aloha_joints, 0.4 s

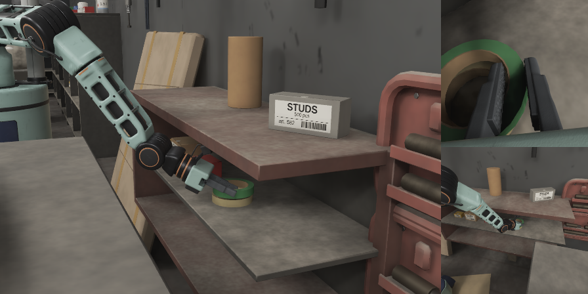R joints -23 85 26 70 146 30 -9, 618 565 37, 45 78 -43, 87 -50 -1, 19. Torso joints 28. Camera 1626 112 428, -90 36 -24, 37 93 0
[-0.399, 1.491, 0.455, 1.225, 2.549, 0.524, -0.161, 0.24, 0.028]

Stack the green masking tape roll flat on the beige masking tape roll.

[-0.414, 1.498, 0.446, 1.235, 2.568, 0.544, -0.176, 0.00, 0.028]
